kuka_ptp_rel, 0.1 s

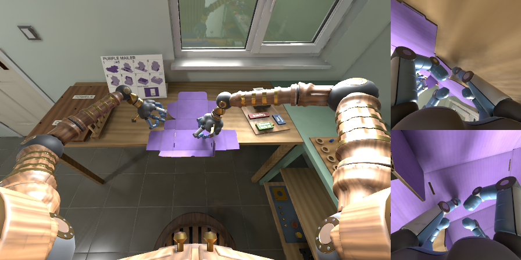R joints 37 89 -114 104 95 -53 30, 619 -54 839, -7 30 -95, 84 53 11, 10, tips 0 5 176, 34 0 132, 0 34 132, -34 0 132. L joints 52 66 -89 78 102 -71 -85, 750 214 843, -1 -62 -79, 24 76 -60, 15, tips 0 0 179, 34 0 132, 0 -34 133, -34 0 132. Torso joints 323. Base. Head 0 52. Camera 113 1 1561, 61 0 -79, 0 -100 0

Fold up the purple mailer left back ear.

R: PTP_REL {A1 0.00, A2 -0.46, A3 -0.39, A4 -0.21, A5 -0.43, A6 0.26, A7 -0.05}
R: GRIP(15.6)
R: SET_thumb({thumb_x 0.0, thumb_y -1.3, thumb_z 0.5})
L: PTP_REL {A1 -0.25, A2 -0.05, A3 -0.20, A4 -0.49, A5 0.14, A6 0.21, A7 -0.31}
L: GRIP(15.0)
SET_torso({t1 2.0})
SET_base({forward -0.4, left 0.0, turn_left 0.01})
